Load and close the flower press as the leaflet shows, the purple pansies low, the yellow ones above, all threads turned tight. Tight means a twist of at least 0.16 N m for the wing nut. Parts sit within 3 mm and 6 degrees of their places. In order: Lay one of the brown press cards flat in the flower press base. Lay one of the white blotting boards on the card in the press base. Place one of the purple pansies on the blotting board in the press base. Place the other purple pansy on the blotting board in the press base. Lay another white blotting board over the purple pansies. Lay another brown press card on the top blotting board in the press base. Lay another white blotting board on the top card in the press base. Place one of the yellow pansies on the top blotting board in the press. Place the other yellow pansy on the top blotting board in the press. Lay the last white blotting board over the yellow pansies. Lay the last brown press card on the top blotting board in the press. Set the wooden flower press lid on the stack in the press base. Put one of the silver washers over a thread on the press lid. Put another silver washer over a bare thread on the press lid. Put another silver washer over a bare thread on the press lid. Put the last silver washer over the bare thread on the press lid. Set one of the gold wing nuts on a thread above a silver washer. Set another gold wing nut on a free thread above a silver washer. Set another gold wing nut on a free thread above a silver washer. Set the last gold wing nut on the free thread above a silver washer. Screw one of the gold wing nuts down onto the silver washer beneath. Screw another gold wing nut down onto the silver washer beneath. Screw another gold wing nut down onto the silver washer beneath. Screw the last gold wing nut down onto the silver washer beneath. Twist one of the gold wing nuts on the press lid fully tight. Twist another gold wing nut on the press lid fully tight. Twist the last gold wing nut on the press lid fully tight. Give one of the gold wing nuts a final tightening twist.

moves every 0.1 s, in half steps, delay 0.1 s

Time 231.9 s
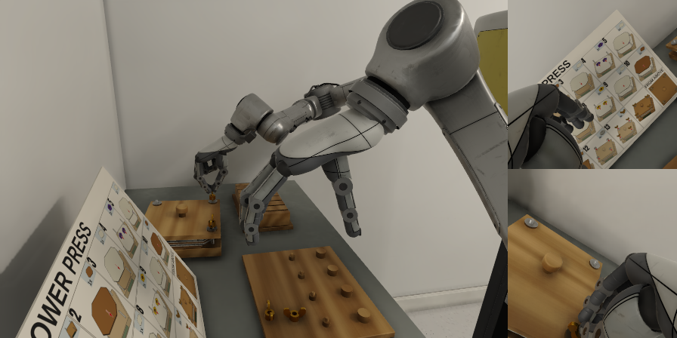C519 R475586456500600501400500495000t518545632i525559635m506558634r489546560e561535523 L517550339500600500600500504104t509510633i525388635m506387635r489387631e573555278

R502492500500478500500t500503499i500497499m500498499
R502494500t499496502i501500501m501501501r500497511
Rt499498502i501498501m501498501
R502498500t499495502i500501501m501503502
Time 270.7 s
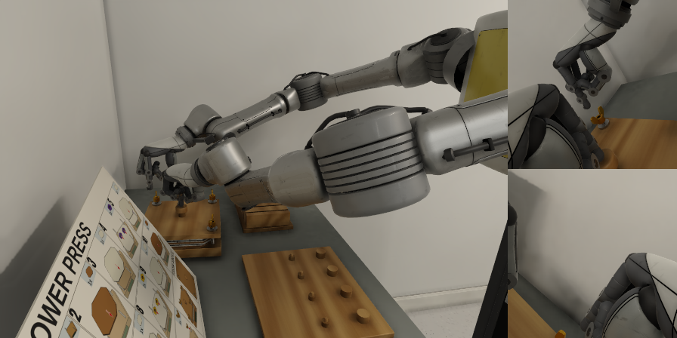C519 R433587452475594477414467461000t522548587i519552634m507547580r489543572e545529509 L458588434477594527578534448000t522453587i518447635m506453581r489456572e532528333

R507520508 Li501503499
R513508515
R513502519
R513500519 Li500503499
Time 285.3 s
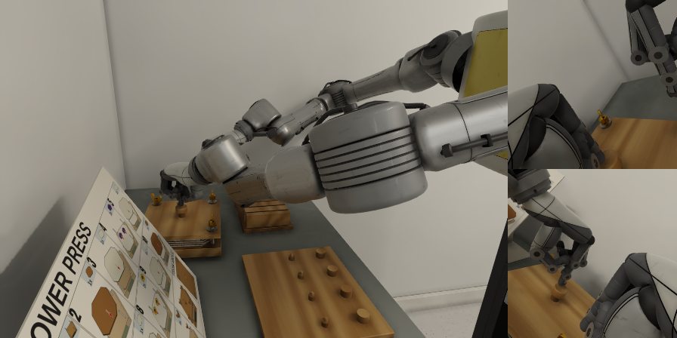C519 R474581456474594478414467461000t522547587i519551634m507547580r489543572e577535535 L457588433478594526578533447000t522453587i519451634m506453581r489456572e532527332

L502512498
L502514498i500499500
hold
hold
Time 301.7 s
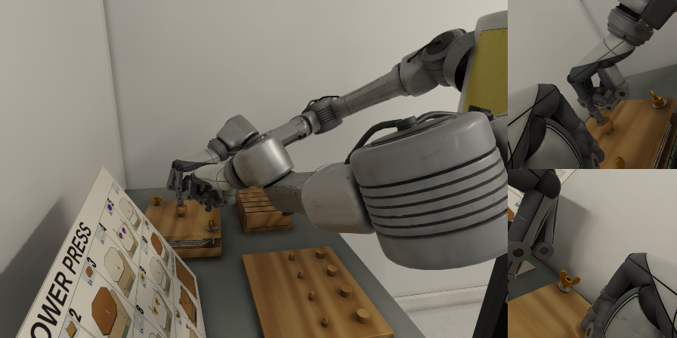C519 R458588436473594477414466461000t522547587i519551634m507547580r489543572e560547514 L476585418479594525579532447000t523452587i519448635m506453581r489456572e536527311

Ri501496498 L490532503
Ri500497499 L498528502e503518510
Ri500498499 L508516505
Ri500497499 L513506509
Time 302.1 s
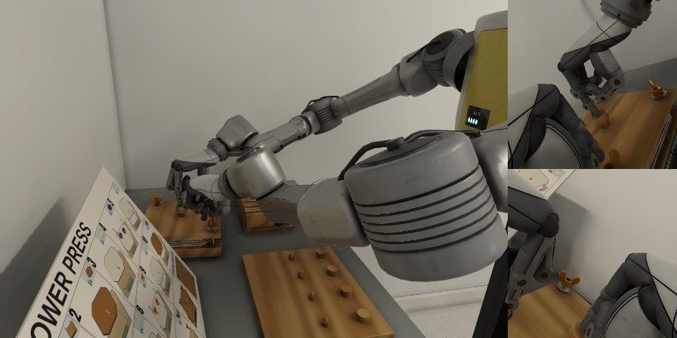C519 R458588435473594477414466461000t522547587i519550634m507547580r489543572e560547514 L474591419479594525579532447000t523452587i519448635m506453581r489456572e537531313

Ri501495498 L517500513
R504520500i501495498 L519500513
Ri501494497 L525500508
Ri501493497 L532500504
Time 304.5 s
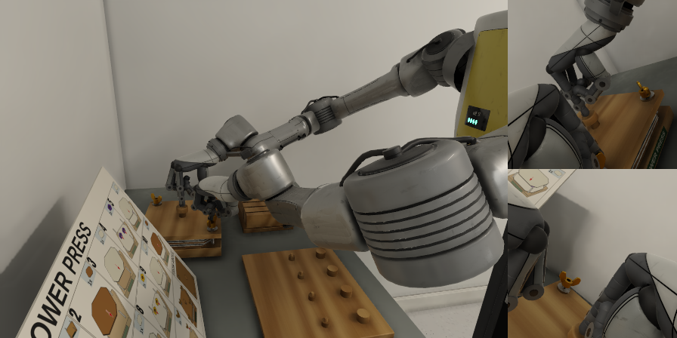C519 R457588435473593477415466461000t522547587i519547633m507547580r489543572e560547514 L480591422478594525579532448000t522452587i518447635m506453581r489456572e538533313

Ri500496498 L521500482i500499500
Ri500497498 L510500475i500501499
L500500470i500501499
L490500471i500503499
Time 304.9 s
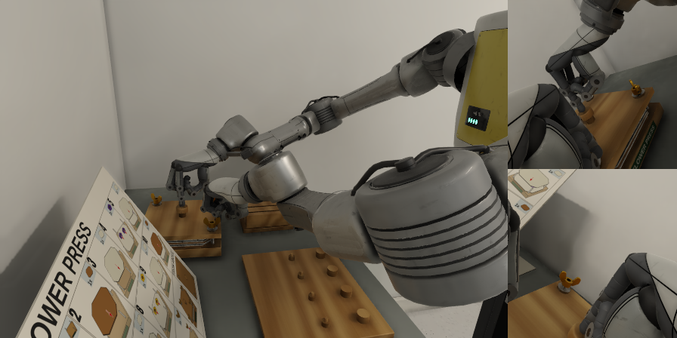C519 R458588435473593477415466461000t522547587i519548633m507547580r489543572e560547514 L484592418478594526579532447000t523452587i518443636m506453581r489456572e539533308

Ri500497499 L478500472i500504499e499484486
L468500476i500504499e498486494
Ri500495498 L465500486i500502499e494490504
Ri501494497 L470502496i500501500
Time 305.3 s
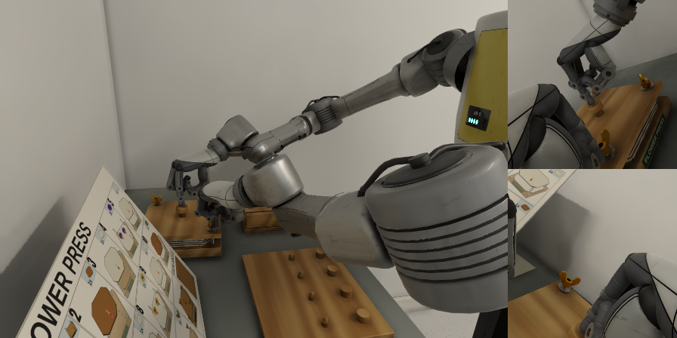C519 R458588435473593477414466461000t522547587i519548633m507547580r489543572e560547514 L480591413479594526579532447000t523452587i519450633m506453581r489456572e539531306

Ri501494497 L482500501i499498501
Ri501494497 Li499498501
Ri501493497 Li500499501
hold
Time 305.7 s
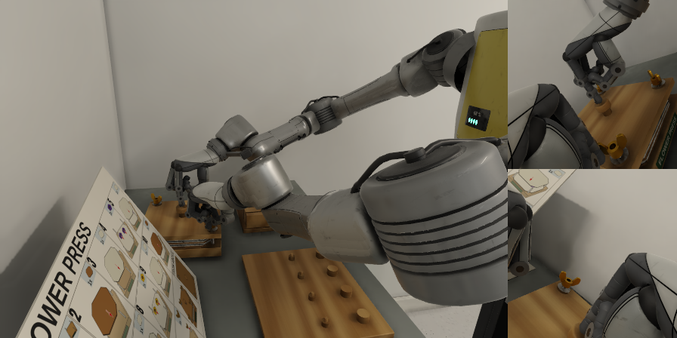C519 R457588435473594477415466461000t522547587i519547633m507547580r489543572e560547514 L477592413478594525579532448000t523452587i519452633m506453581r489456572e539531307

Ri501493497 L498500502i499498501
Ri501493496 L489500509i499496501
L483500515i499494502
R504522504i501492496 L486500523
L498500526
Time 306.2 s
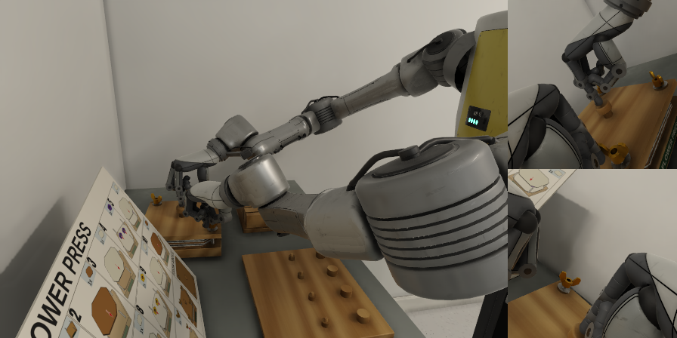C519 R457588435473594477415466461000t522547587i519547632m507547580r489543572e560547514 L474592415478594525579532447000t522453587i519451634m506453581r489456572e538531310

L510500529
Ri502492496 L520500527i499495502
L530500522i499495502
Ri501492496 L533500516
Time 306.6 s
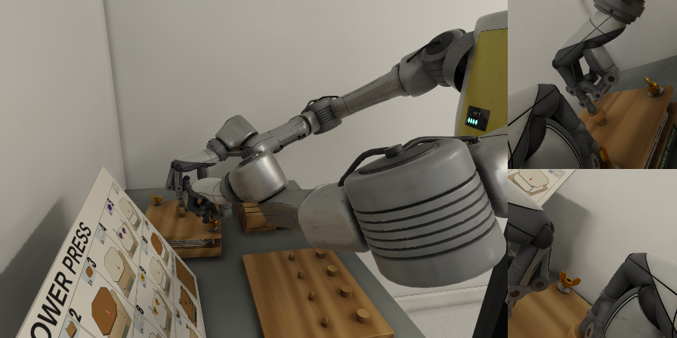C519 R457588436473594477414466461000t522547587i522546632m507547580r489543572e560547515 L476592420478594525579532448000t522452587i518446635m506453581r489456572e537532314

Ri499493497 L534500504
L532500494i500501500e505500486
Ri501491496 L525500482i500502499
Ri502492496 L516500477i500503499
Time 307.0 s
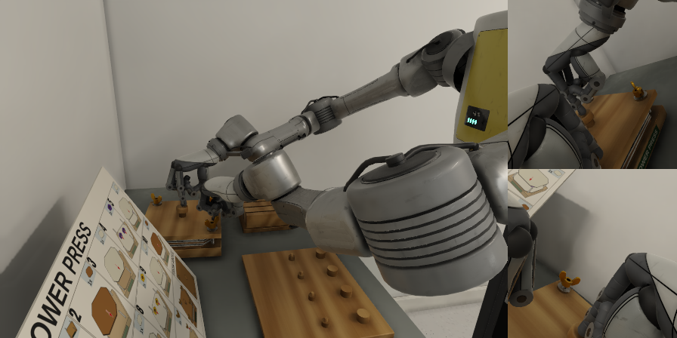C519 R458588435473594477414466461000t522547587i520543631m507547580r489543572e560547514 L483592421478594526579532448000t523452587i518443636m506453581r489456572e538533311

Ri502493496 L504500474i500502499
Ri502494496 L494500470i500504499
Ri501496498 L484502471
Ri499498499 L474502474i500504499
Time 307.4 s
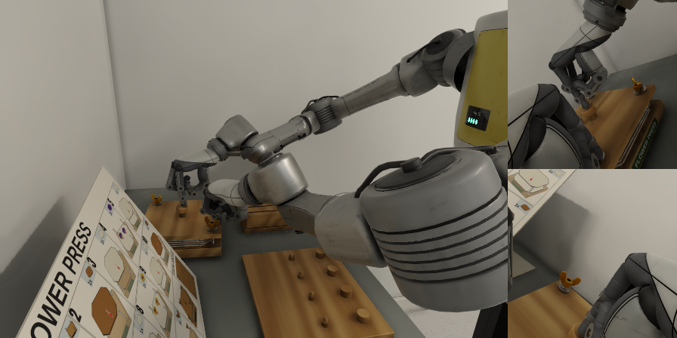C519 R458588435473594477414466461000t522547587i520544631m507547580r489543572e560547514 L483592416478594526579532447000t523452587i518445636m506453581r489456572e540533307

L467500482i501504499
Ri499498499 L465500492i500502499
Ri499499499 L468500504
L473500512i499497501
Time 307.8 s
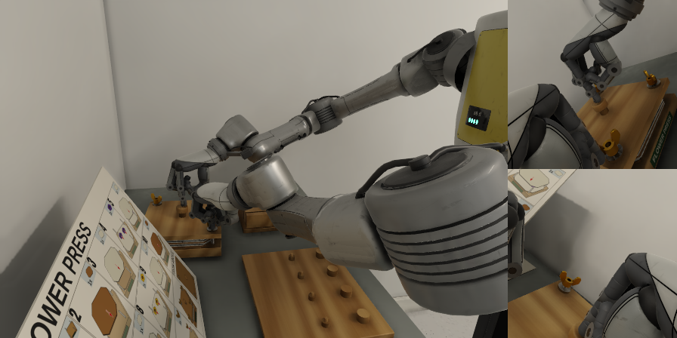C519 R458588435474594477414466461000t522547587i520544631m507547580r489543572e560547514 L477592413479594525579532447000t523452587i520454632m506453581r489456572e539532307

L481500521i499495502e488494527
L492500527i499494502
L506500530i499494502
L516500529i499494502
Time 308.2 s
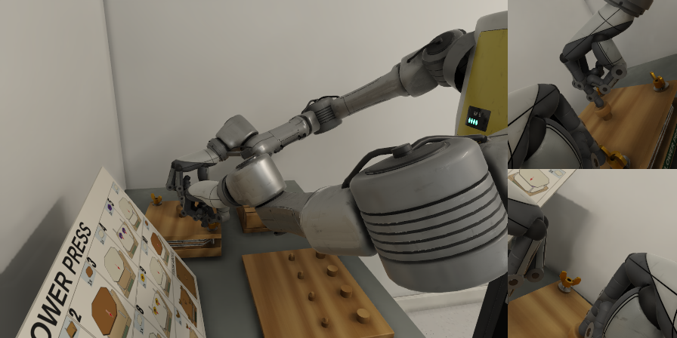C519 R458588435474594477414466461000t522547587i520544631m507547580r489543572e560547514 L474592417479594525579532448000t523452587i519452633m506453581r489456572e537531312

L526500524i499494502
L531500520i499495501
L535500510i499495501
Ri499498499 L534500500i500504499
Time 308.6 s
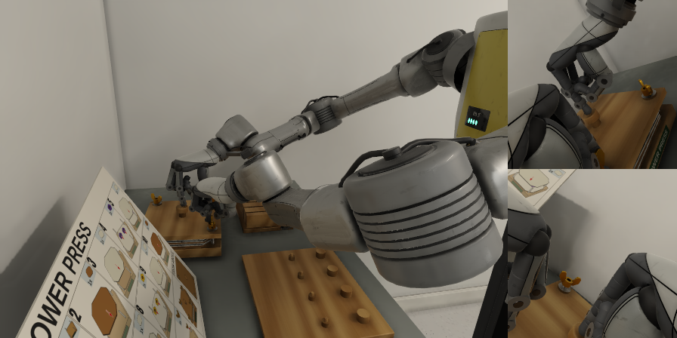C519 R458588435474594477414466461000t522547587i520544631m507547580r489543572e560547514 L479592422478594525579532448000t523452587i518442636m506453581r489456572e538533313

L527500488i501508498
L521500480i502511496
Ri500497499 L510502475i502511496e506494477
L498502470i501509497
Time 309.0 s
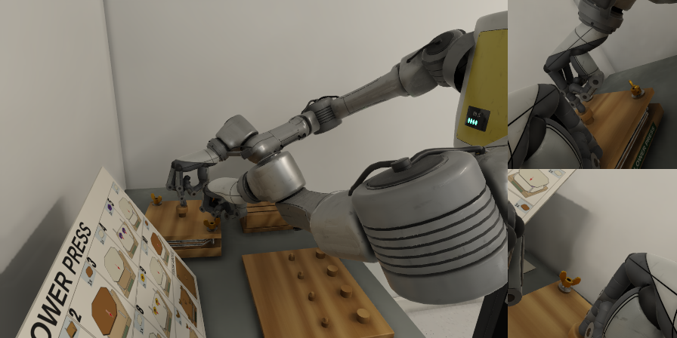C519 R458588435474594477414466461000t522547587i520545631m507547580r489543572e560547514 L484592419478594526579532448000t523452587i518447634m506453581r489456572e539533309

L488500471i501507497
L478500473i501504499
L471500480i501504498
Ri499498499 L467502488i500503499
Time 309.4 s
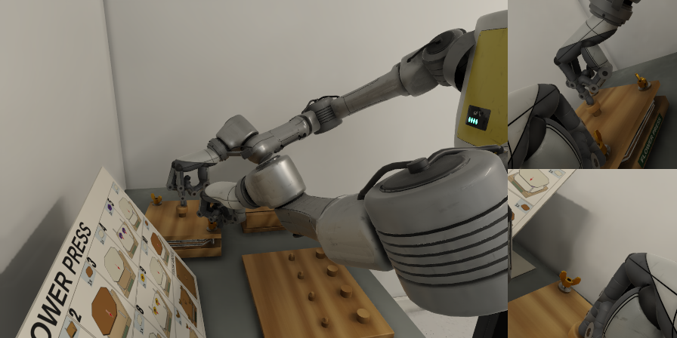C519 R458588435474594477414466461000t522547587i520544632m507547580r489543572e560547514 L481592414478594525579532447000t523452587i520455632m506453581r489456572e540532306

Ri499499499 L468500500
L472500508
Ri499500499 L483500513i500499500
L493500513
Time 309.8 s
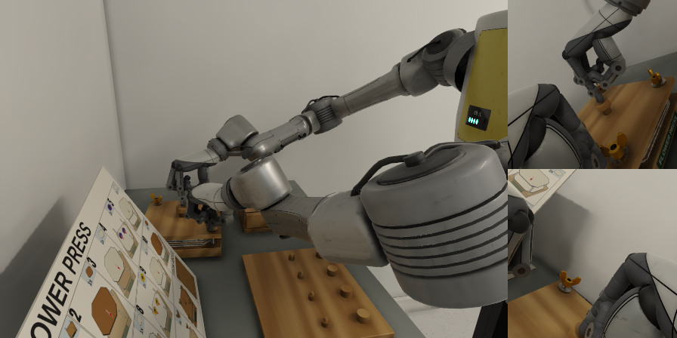C519 R458588435474594477414466461000t522547587i520545631m507547580r489543572e560547514 L475592414479594525579532447000t522453587i520459630m506453581r489456572e539531309

Li499497501
Li499496502
Li499496502
L500500502i499496502
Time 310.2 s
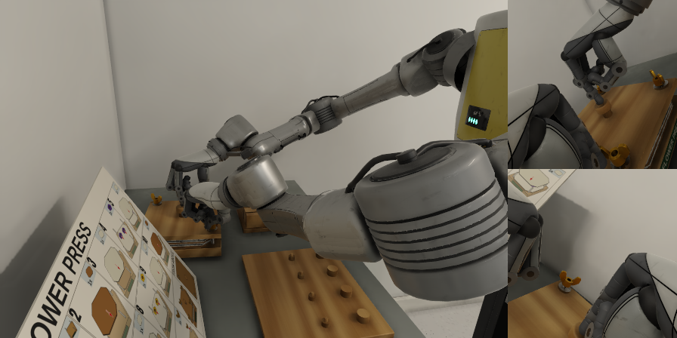C519 R458588435474594477414466461000t522547587i520545631m507547580r489543572e560547514 L474592415478594525579532448000t522452587i520458630m506453581r489456572e538532309

Ri499498500
L500500504
Ri500496498 L498500506
Ri500496498 L499500508i499497501
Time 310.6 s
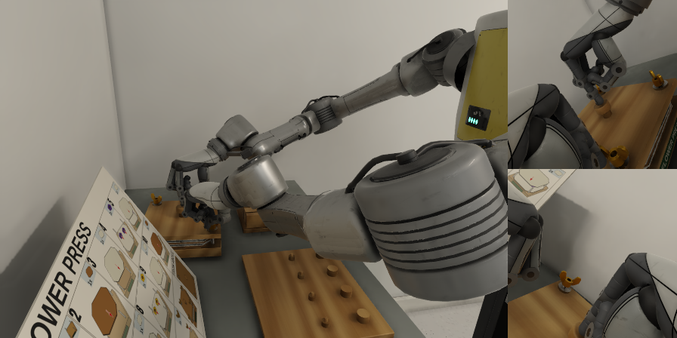C519 R458588435474594477414466461000t522547587i520545632m507547580r489543572e560547514 L474592415478594526579532448000t523452587i520457631m506453581r489456572e538532310

L501500510
L501500510
L501498510
L503498510e495494508
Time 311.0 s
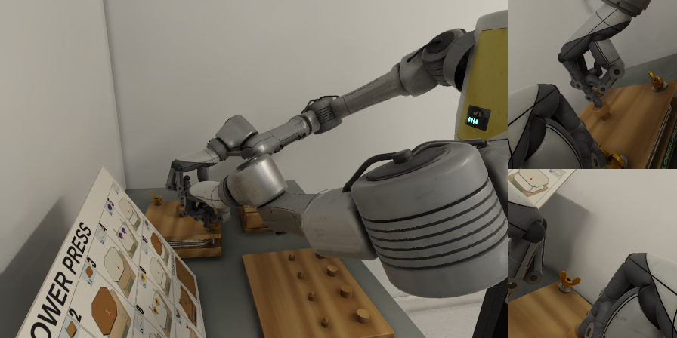C519 R458588435474594477414466461000t522547587i520544631m507547580r489543572e560547514 L474592416478594525579532448000t523452587i520456631m506453581r489456572e538532311

Ri500497499 L505500512i499499501
Ri500498499 L507502512
L509502511i500501500
Ri500497498 L509502511
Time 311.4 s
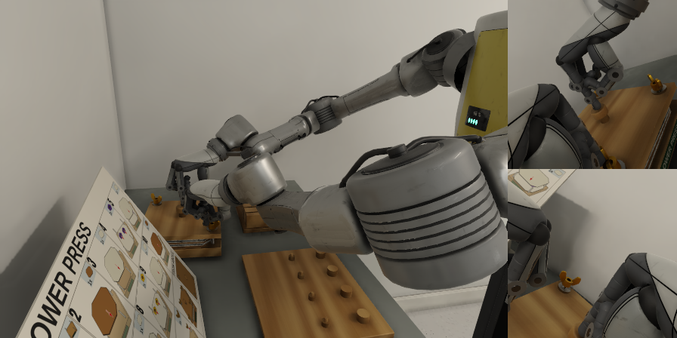C519 R458588435474594477414466461000t522547587i520544631m507547580r489543572e560547514 L474592418478594525579532448000t523452587i519453633m506453581r489456572e537531312

Ri499499499 L511502511
L500500500500500500500
hold
hold
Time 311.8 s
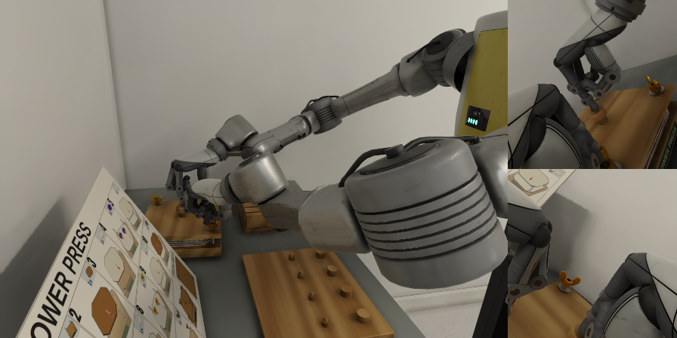C519 R458588435474594477414466461000t522547587i520544631m507547580r489543572e560547514 L474592418478594525579533448000t523452587i519453633m506453581r489456572e537531312

L502502502
Li500502499
hold
Ri500497499
L502504498
L501506492500502498500
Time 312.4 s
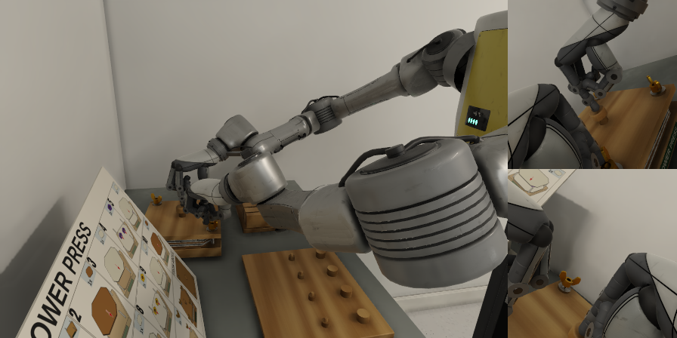C519 R458588435474594477414466461000t522547587i520544631m507547580r489543572e560547514 L474592418478594525579533448000t523452587i519453633m506453581r489456572e537532313

L503506486
L503504482
Ri499498499 L503494486
Ri499499499 L501482492i501503498
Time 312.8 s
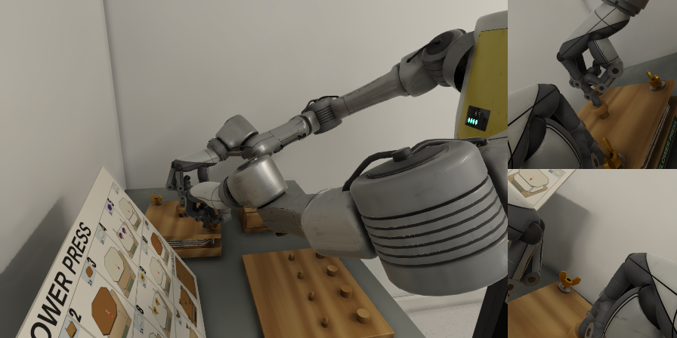C519 R458588435474594477414466461000t522547587i520544631m507547580r489543572e560547514 L475592415479594526579532447000t523452587i519453632m506453581r489456572e538531310

L500468498i500501499
Ri499499499 L500458500i499495502
L488454499500494500500i499494503
L470454498500486500500i499495503e485462513
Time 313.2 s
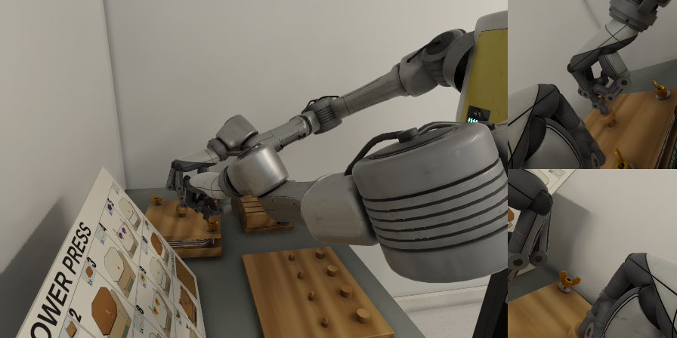C519 R458588435474594477414466461000t522547587i520545631m507547580r489543572e560547514 L474585415479594525579532448000t523452587i519451633m506453581r489456572e537526309

L448466498500476500500e484472527
L430480497500468500500
Ri500497499 L419492496500462500500
L416498496500460502500
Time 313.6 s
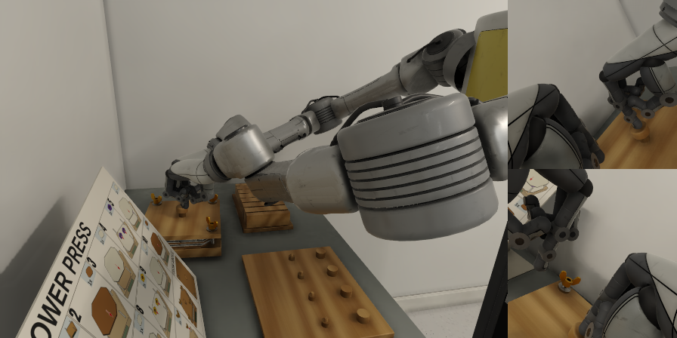C519 R458588435473594477414466461000t522547587i520545631m507547580r489543572e560547514 L460580414474594521589532467000t523452587i519450634m506453581r489456572e533523316

L419502496500462502500e489512569
L427506495500466502500e491510569
L444504496498472502500
L464504499498480502500
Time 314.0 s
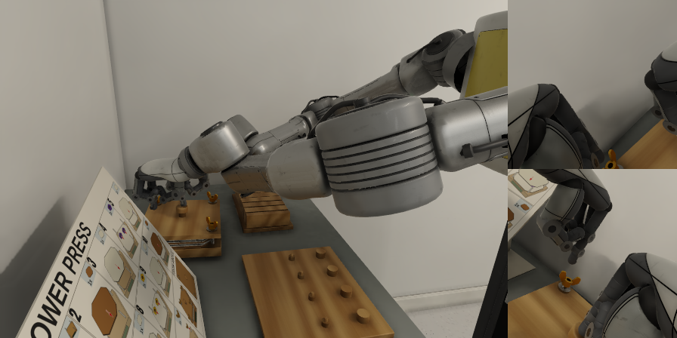C519 R458588435474594477414466461000t522547587i520544631m507547580r489543572e560547514 L445580413470594514594532489000t523452587i519450634m506453581r489456572e532524329

Ri499498499 L480502497500488502500
Ri499499499 L492502499500496502500
hold
hold
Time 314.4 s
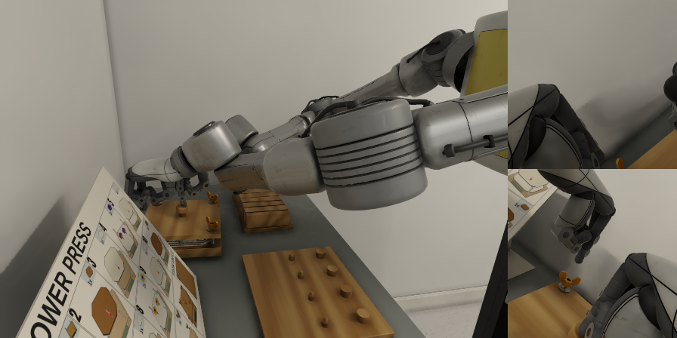C519 R458588435474594477414466461000t522547587i520545631m507547580r489543572e560547514 L442581413468594512594533493000t523452587i519450634m506453581r489456572e532525332

hold
hold
L498502500
Ri500497499 L498504500
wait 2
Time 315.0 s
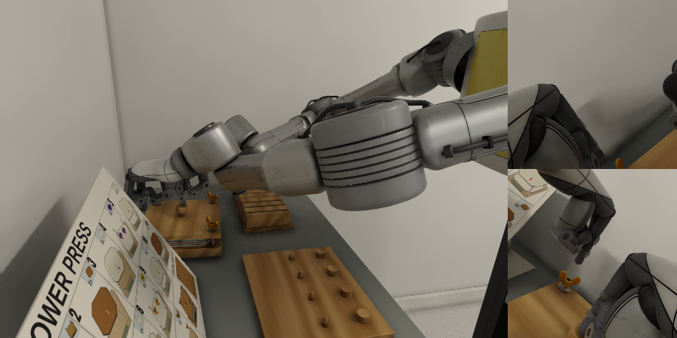C519 R458588435473594477414466461000t522547587i520545632m507547580r489543572e560547514 L442581413468594512594533493000t523452587i519450634m506453581r489456572e532526333

L498500498
L492506497
L483514493
Ri500498499 L481528491
